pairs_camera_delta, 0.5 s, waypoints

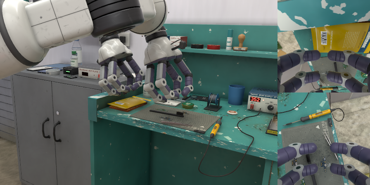R 138 28 1007, 29 96 -3, -68 18 -71, 30, tips 29 -28 211, 29 27 211, -29 28 211, -29 -28 211. L -50 5 1145, 30 95 -5, 65 -17 74, 15, tips 29 21 211, 29 -20 210, -29 -21 210, -29 20 210. Camera 354, 2 -97 -24

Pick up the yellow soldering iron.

R: position x=+63 y=+16 z=-33 rotation rx=+14.2 ry=+30.9 rz=+9.2 grip=+5 thumb thumb_x=+0 thumb_y=-2 thumb_z=+0 index index_x=+0 index_y=+3 index_z=+0 middle middle_x=+0 middle_y=+3 middle_z=+0 ring ring_x=+0 ring_y=-2 ring_z=+0 | L: position x=+3 y=+1 z=-2 grip=-1 thumb thumb_x=+0 thumb_y=+0 thumb_z=-1 index index_x=+0 index_y=-1 index_z=+0 middle middle_x=+0 middle_y=+0 middle_z=+0 ring ring_x=+0 ring_y=+1 ring_z=+0
